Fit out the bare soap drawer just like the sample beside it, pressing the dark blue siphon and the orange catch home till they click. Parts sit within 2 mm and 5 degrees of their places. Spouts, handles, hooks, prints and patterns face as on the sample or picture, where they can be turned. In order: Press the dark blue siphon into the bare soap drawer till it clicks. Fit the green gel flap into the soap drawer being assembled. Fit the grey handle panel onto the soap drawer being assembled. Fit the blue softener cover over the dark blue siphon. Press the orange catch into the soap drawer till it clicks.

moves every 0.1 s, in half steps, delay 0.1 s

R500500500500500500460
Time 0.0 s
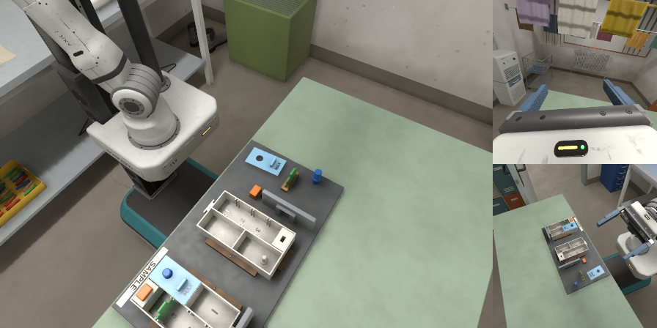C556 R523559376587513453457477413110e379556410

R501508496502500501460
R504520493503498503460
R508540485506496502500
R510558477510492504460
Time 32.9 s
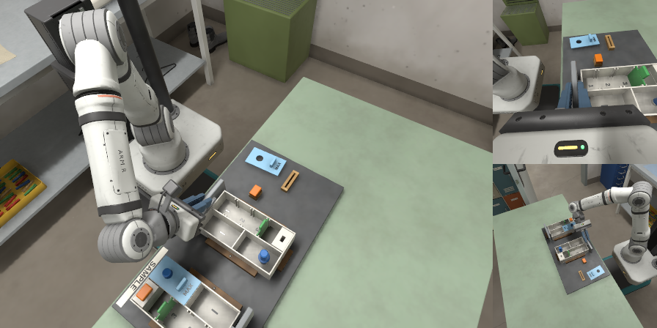C556 R470665333545562564582499443011e427588377

hold
hold
hold
hold
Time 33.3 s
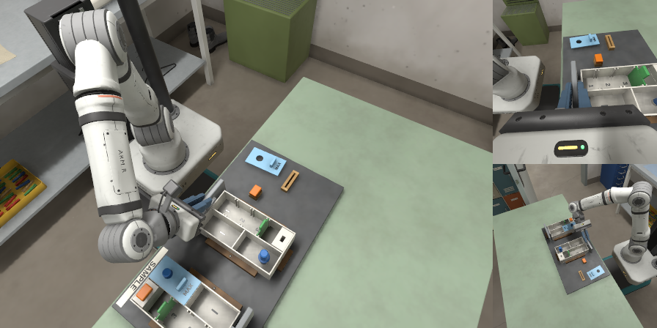C556 R470665333545562564582500443011e427588377

hold
hold
hold
hold
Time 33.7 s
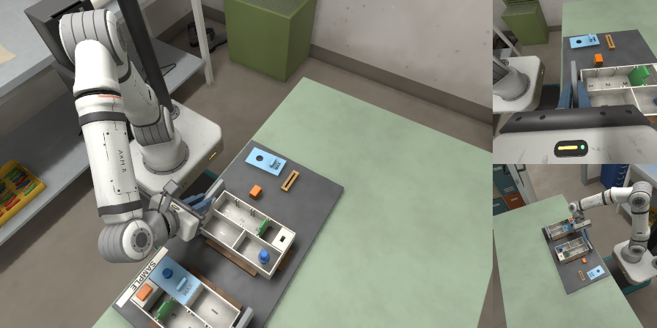C556 R470665333545562564582500443011e427588377

hold
hold
R499502502499500502515
hold
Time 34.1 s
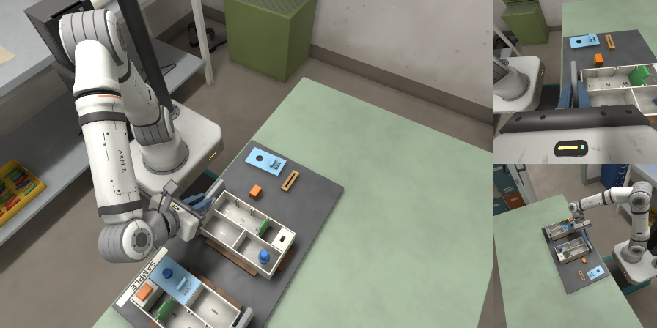C556 R470665333545562564582500443011e427588377

hold
hold
hold
R500492497
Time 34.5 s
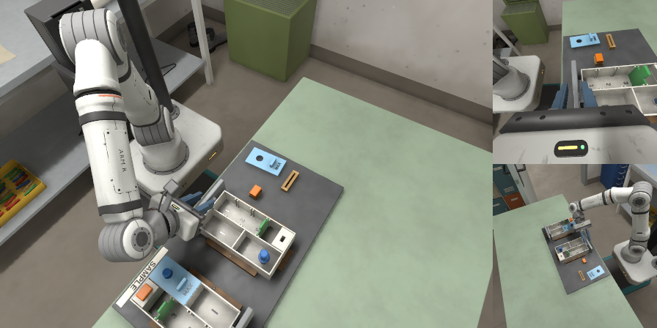C556 R470665333545563564582500443026e427588377

R500480494501500498500
R519472503501498498500
R545470521500496500500
R571476541500494500500
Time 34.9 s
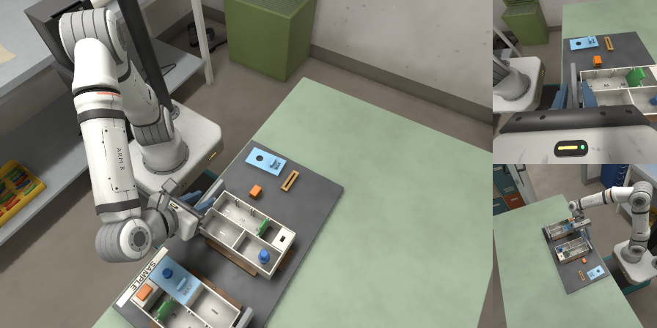C556 R471662333545562564582500443026e427588378

R586480551501494498500
R592488556501494498500
R595496559500494500500
R586508559501494498500
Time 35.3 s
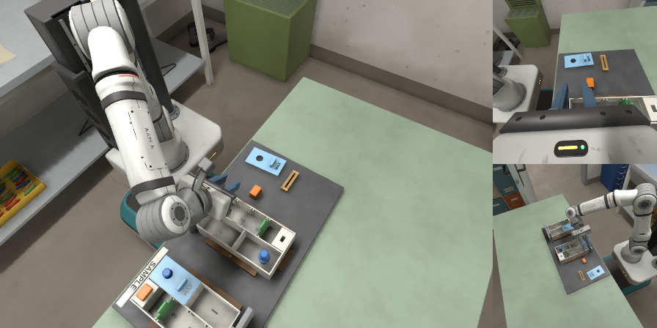C556 R487658342542562566585500447026e430586383

R578522557501496498500
R559534551501498498500
R541540541
R524536527
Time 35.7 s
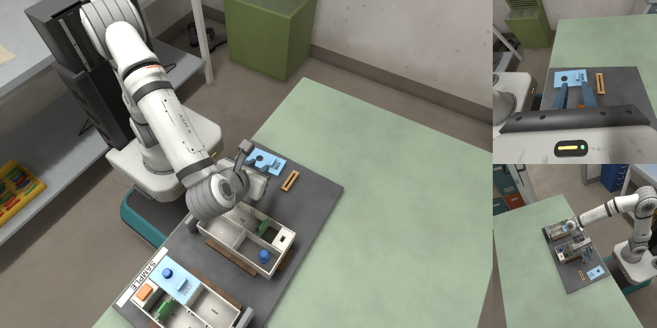C556 R504661354539562568587500450026e435586385

R514526517500500500500
R505516510
hold
hold
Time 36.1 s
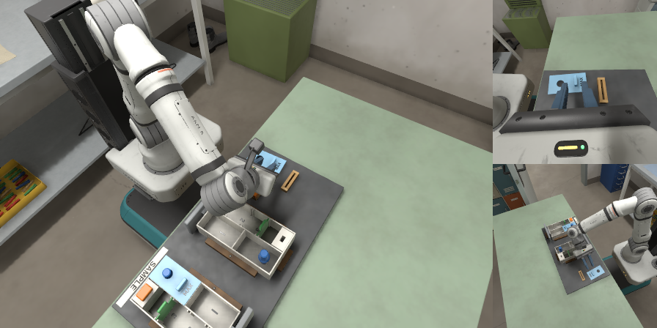C556 R507667359539562568587500450026e437587385

hold
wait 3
R506508508500500500494
R513516519
R519526527
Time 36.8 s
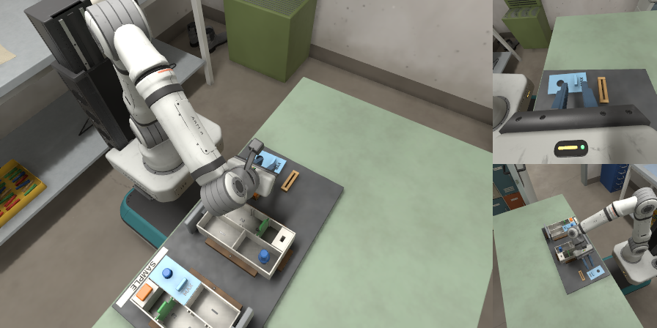C556 R507668359539562568587500450026e437587385

R519528530
R517524526
R511516521
R505508510
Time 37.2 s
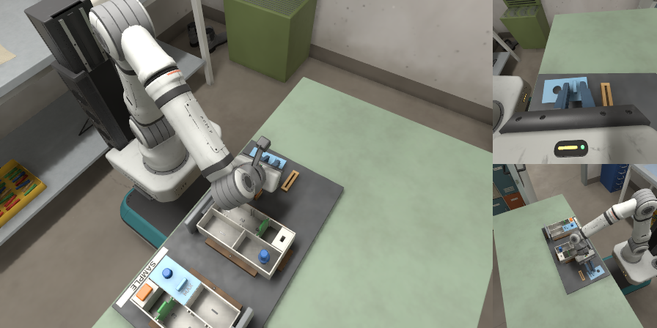C556 R511673365539562568587500450020e439587385

hold
R500500500
hold
R500500500500500500480
hold
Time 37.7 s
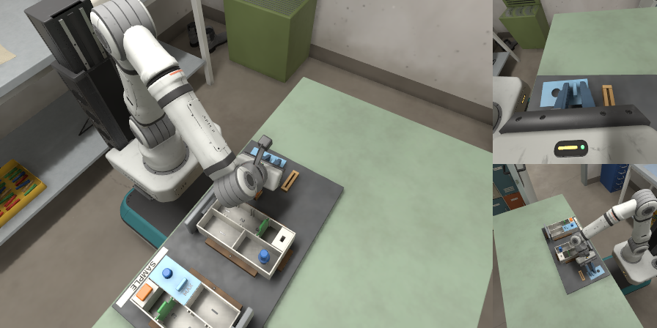C556 R512674366539562568587500450020e439587385

hold
hold
hold
hold
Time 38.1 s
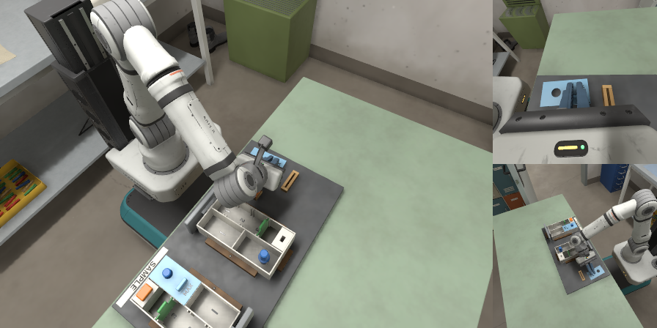C556 R512674366539562568587500450007e439587385

R500496500
R500486500
R501472498500502500500
R501458493500512500500
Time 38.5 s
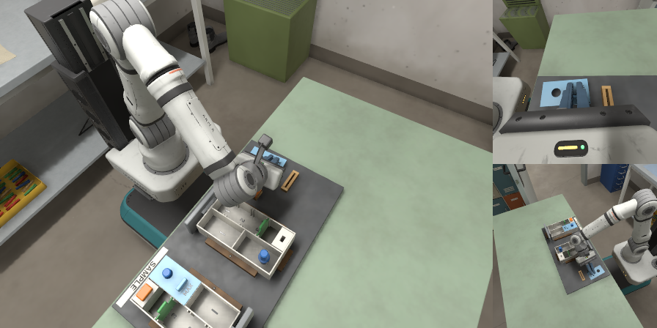C556 R512673366539562568587500450007e439587386

R499450486500522500500
R499456480500530500500
R500466476500536500500
R501478474500538500500
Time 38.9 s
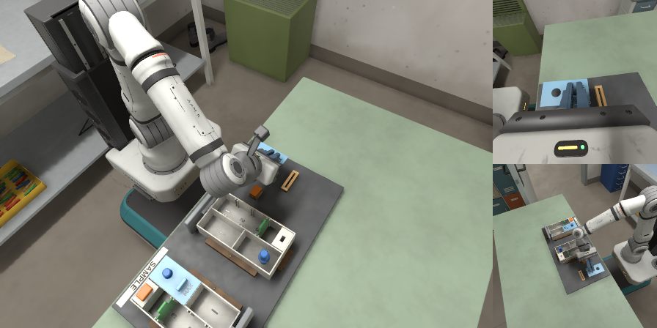C556 R512664363550562561577500436007e433585391

R500484473500538500500
R501490472500538500500
R501492472500540500500
R500496473500540500500
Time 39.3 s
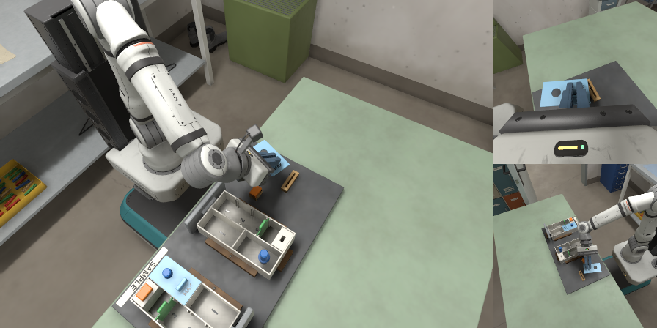C556 R512661357565562545557500418007e427584398

R498496472500538500500
R498496472500538500500
R498496472499538502500
R498496472499538502500
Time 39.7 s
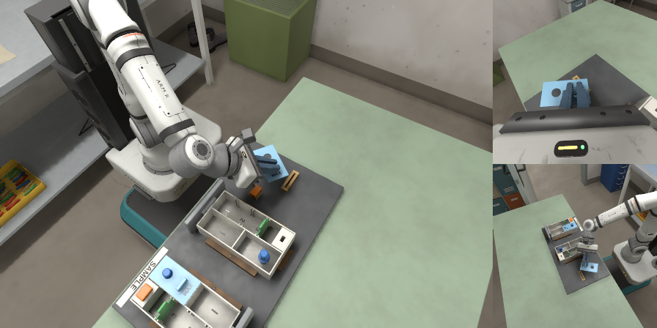C556 R512660351575561525532500405007e422583405

R497496470499538502500
R495496472500538500500
R495496472500538500500
R495496472498538499500
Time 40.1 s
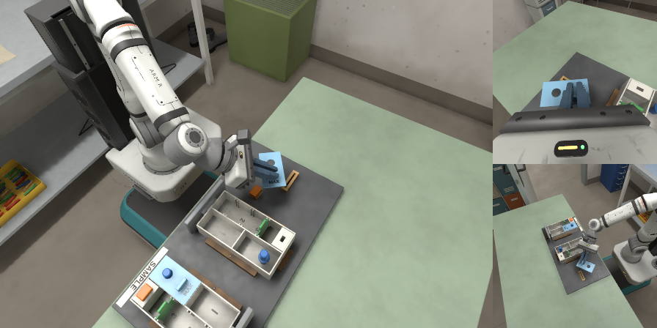C556 R511659345579562504505500400007e418583411

R494494471500540497500
R492494472498540496500
R492496472500538494500
R492496472498538493500
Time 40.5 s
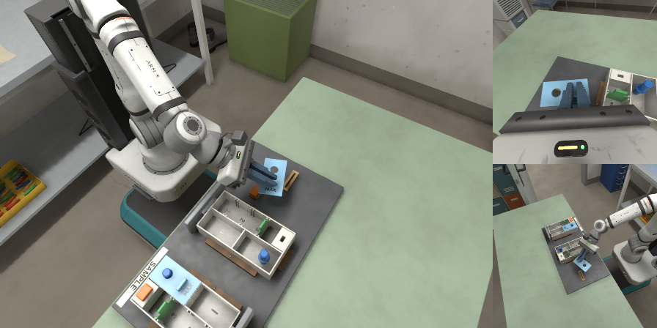C556 R510658339578560481477500403007e413584416

R491496471498538493500
R491496474497538492500
R490496472495538493500
R490494475494538495500
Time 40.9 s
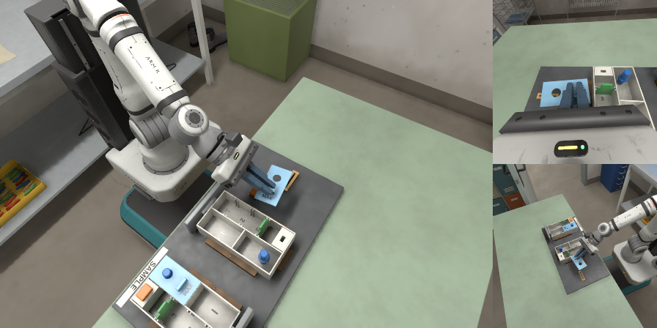C556 R508657333573555460451501413007e410584419

R490494475495538496500
R491496474498540499500
R491496474502540501500
R491496474503538505500
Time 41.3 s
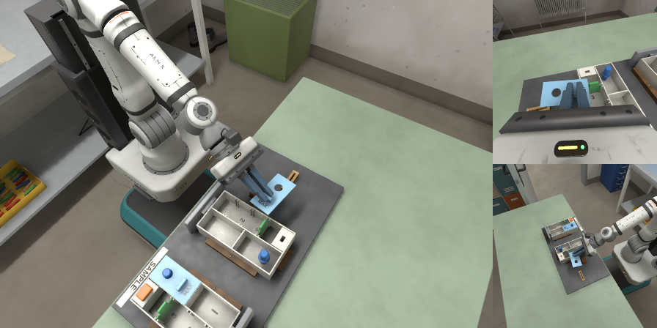C556 R506656328560553440429501430007e408584418

R488496474505538507500
R490496472506538505500
R491496474507538504500
R490496472509538502500
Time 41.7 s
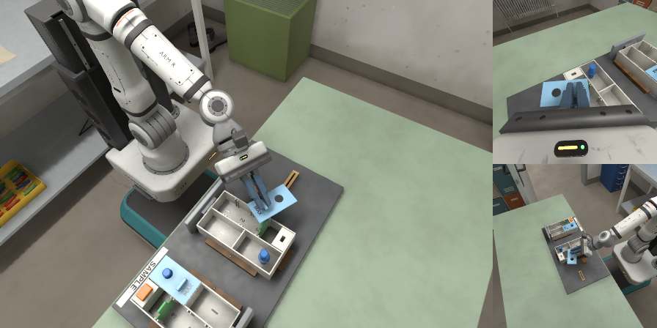C556 R504656322540558428412500452007e411584414

R488496474506538502500
R487494475504538501500
R487494478502538501500
R487496478502538501500
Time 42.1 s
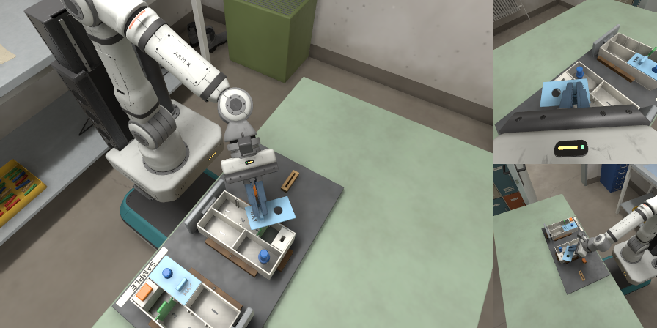C556 R501655317518561423403501477007e417583409

R489496477500538500500
R489494477500538500500
R487494478500538500500
R487496481500538500500
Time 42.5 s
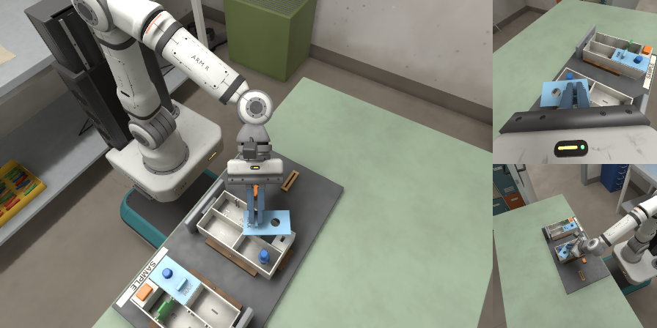C556 R499654313497562422400501505007e426583404

R487496481497538500500
R489496479497538500500
R487498481500538500500
R487502481500538500500
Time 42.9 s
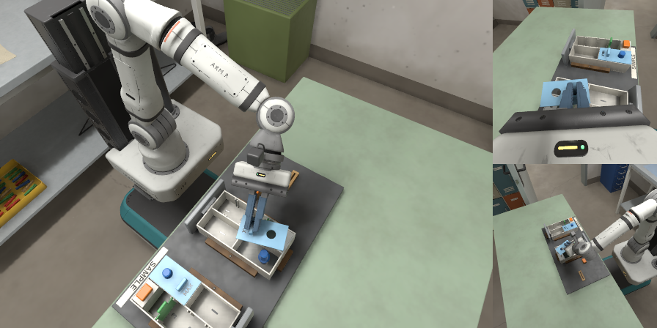C556 R496653309476561425405501532007e435584399

R490506484500534500500
R492512488499528502500
R492516491499522502500
R495520493500514500500
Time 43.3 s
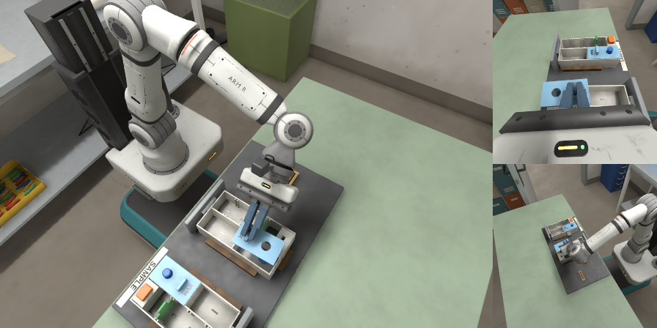C556 R494655306459561433415501553007e444587393

R498522496500508500500
R498514499
hold
hold
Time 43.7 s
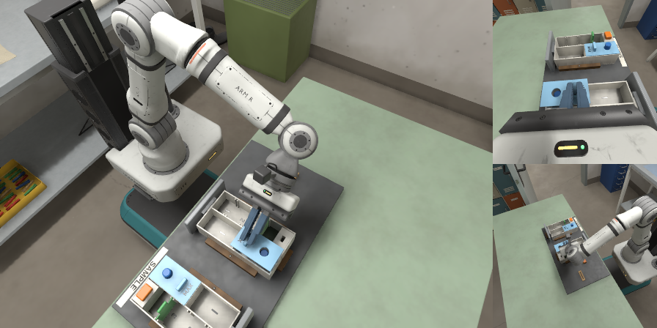C556 R493659305455561435418501557007e447588390

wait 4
R500508500501500498500
R499516502
R500520500
R502518501
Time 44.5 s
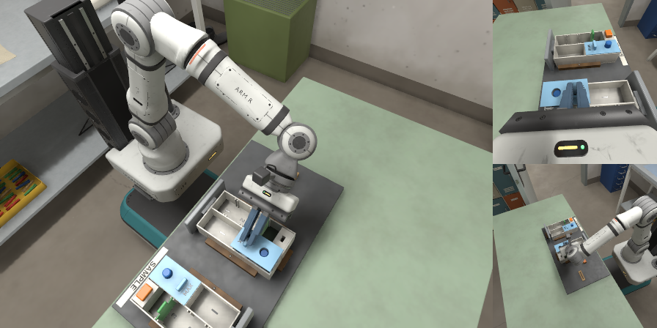C556 R493660305456562435418501557007e447588390

R500516500
R500512500
R500510500
R500510500
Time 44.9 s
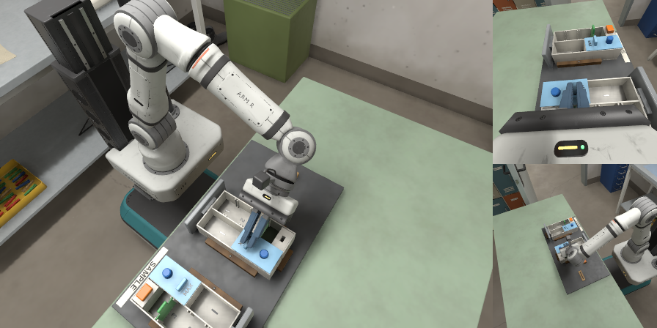C556 R493664305456562435418501557007e449589389

hold
hold
hold
R500502500501500498531
hold
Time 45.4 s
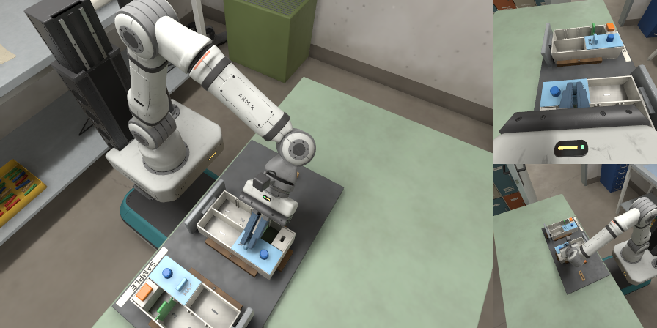C556 R493665305456562435418501557007e449589389

hold
hold
hold
hold
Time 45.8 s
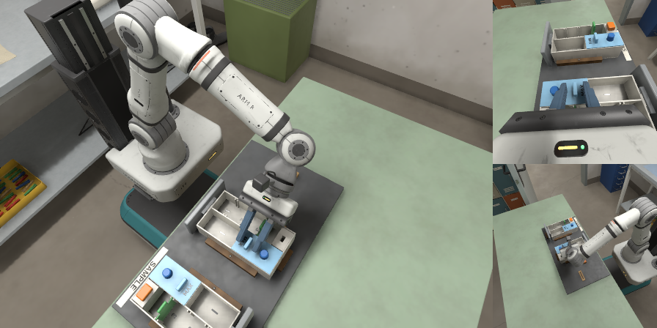C556 R493665305456562435418501557035e449589389

R502494504
R505484510
R510472522
R515464540499500502500
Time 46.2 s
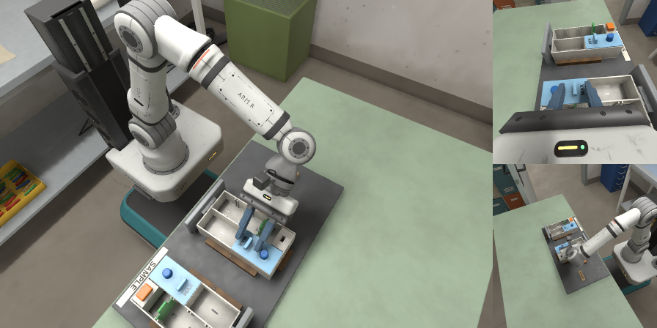C556 R494664306456562435418501557038e449589389

R520470565
R523486586497500503500
R521504598496502502500
R518520601497502503500
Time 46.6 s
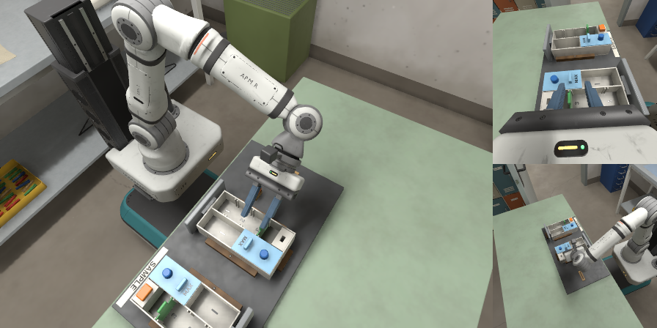C556 R498658318456561435418501557038e447587394

R516526597497502503500
R515528590497500503500
R512526577
R508524563499500502500
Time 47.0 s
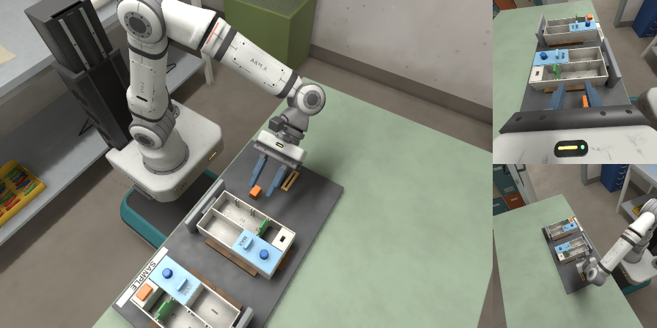C556 R502663338454558433418501557038e448587400

R506518548
R505512534
R503506518500502500500
R502502507
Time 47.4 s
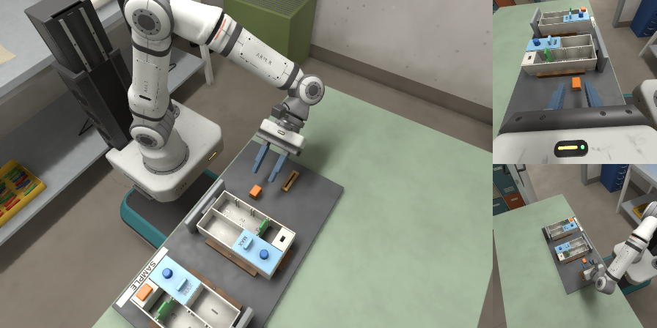C556 R503666349454558433418501557038e450588402

hold
hold
hold
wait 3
R492508491500500500494
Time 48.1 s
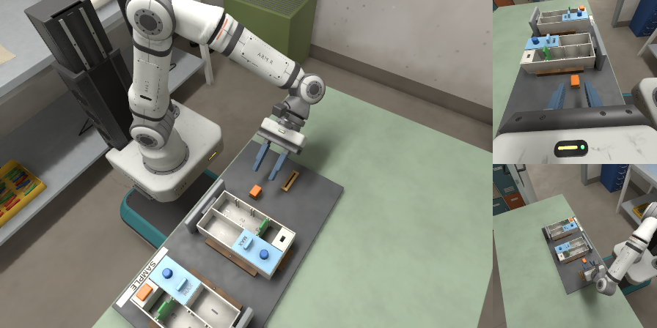C556 R503667350453557433418501558038e451588402

R486516480
R481524470
R479528469
R481524473500498500500
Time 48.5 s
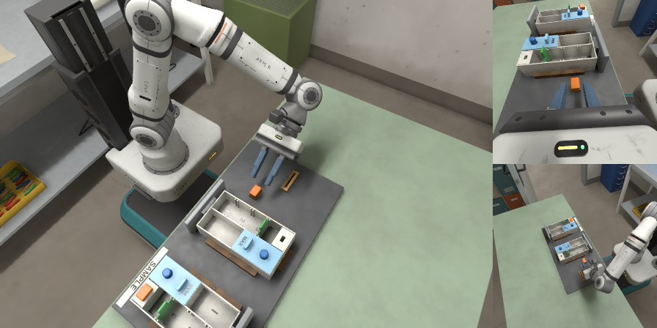C556 R501670346453557433418501558032e451588401

R486516483
R494506492
R497502497
hold
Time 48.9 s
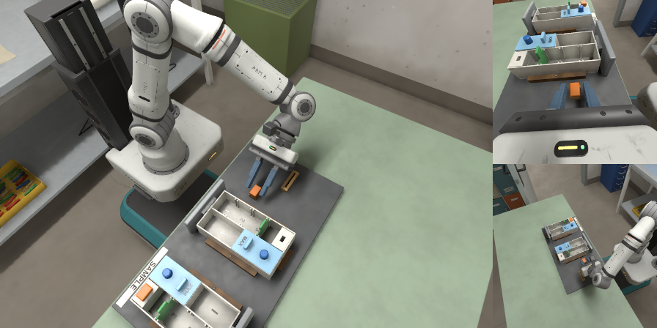C556 R498673342454557432418501557032e451588400

R500500500
R500500500500500500468
hold
hold
hold
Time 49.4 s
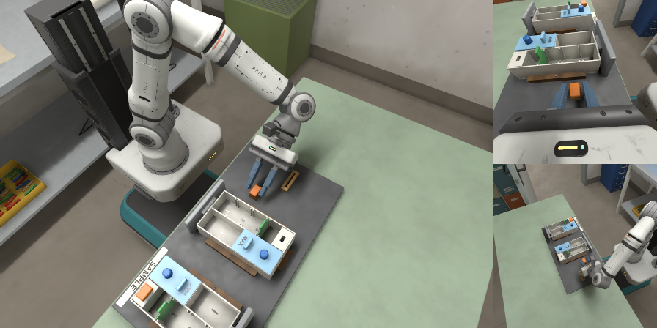C556 R498674342454557432418501557025e451588400

hold
hold
R500498500
R500488500
R501476498
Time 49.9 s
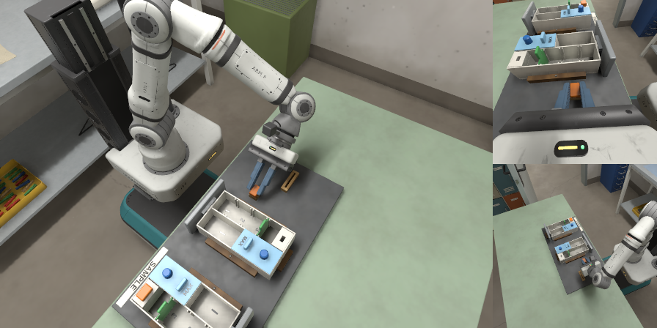C556 R498673342454557432418501557019e450588400

R506462487
R512456471
R522458448
R532462427
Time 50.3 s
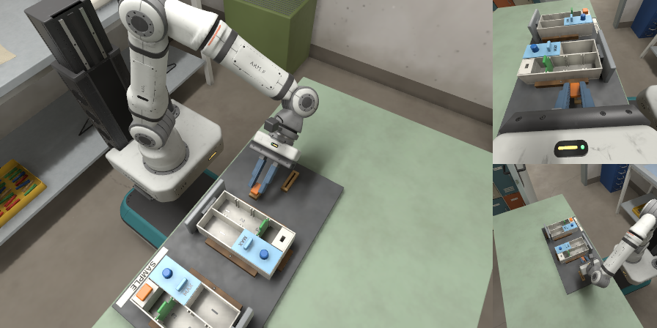C556 R499667339454558433418501557019e448587400

R538466414
R537470413
R534476418
R532482427
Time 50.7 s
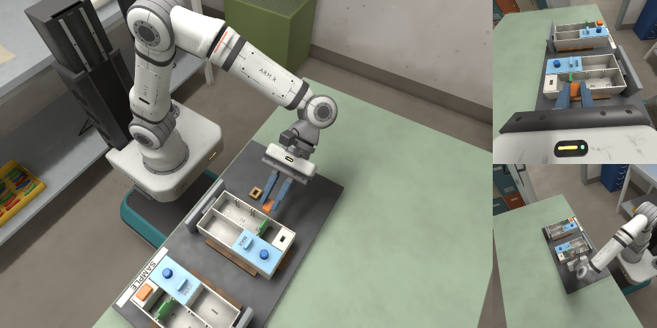C556 R506659323453558433418500558019e454590394

R526496440
R520508453
R512516471
R506516487
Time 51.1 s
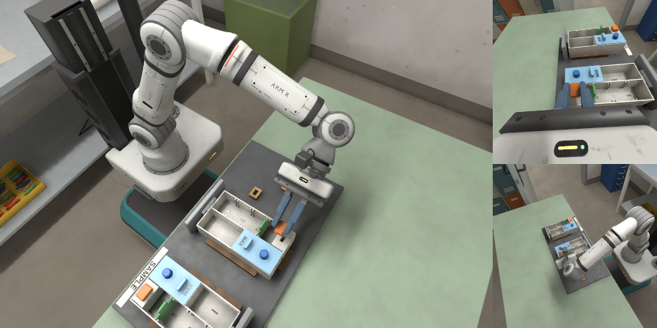C556 R512658310453557433418501557019e460593388

R501510498
hold
hold
hold
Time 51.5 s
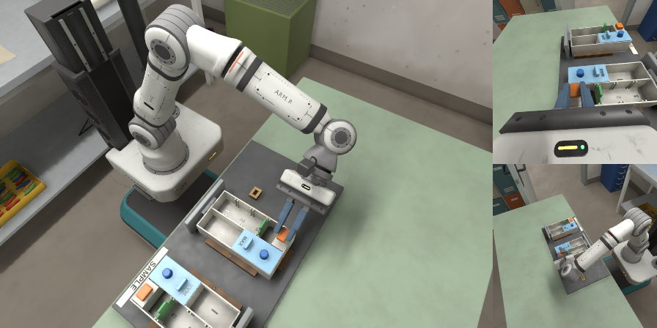C556 R512660308454557432418501557019e462594387

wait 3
R500506500
R500512500
R500516500
R500514500
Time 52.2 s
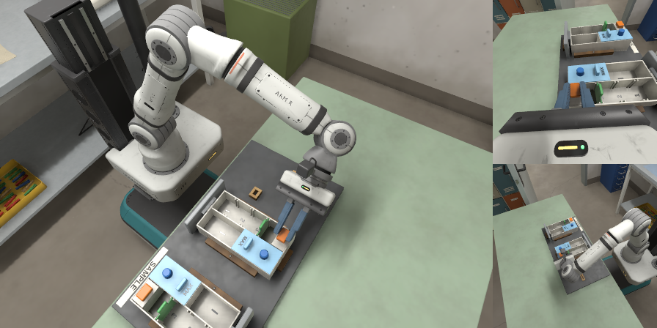C556 R512662308454557432418501557019e462595387

R500516500
R500518500
hold
hold
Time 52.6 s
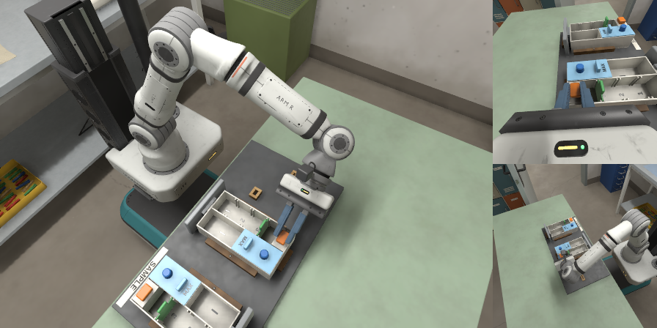C556 R512665308453557432418501557019e463595386

R500502500
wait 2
R498508499
R498514499
R498520496
R498524496
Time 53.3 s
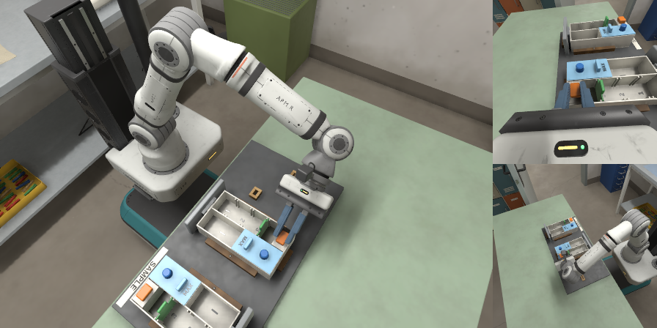C556 R512666308454557432418501557019e464595386

R498528496
hold
hold
R498526496506500500500
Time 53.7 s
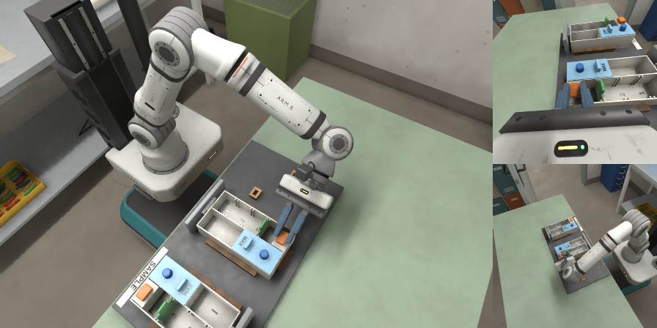C556 R512666308454556431418502557019e464595386

R498514499
R500502500
R500496500
R500492500
